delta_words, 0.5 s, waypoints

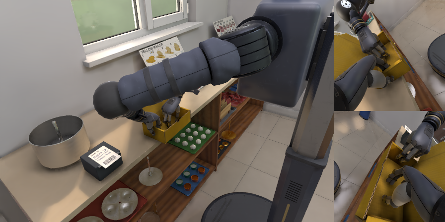R -15 636 920, 0 100 0, -69 0 -72, 37, tips 14 21 125, 23 74 126, 6 73 125, -10 40 66, -21 39 59. L -107 611 809, 1 100 4, -63 4 -78, 5, tips 16 -45 124, 23 -66 124, 6 -65 123, -11 -43 55, -22 -42 51. Base. Camera 1433, -4 52 85, 100 8 0

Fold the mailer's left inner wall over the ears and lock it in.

R right 2 down 8 away 7 tipnear 1 cw 3 tipright 1 close 2t501503500i501499501m500503501r500500500l500501499 L down 8 near 1 tipnear 2 tipright 1 close 5t503471484i499509497m500508497r500500501l501501500 B500500500
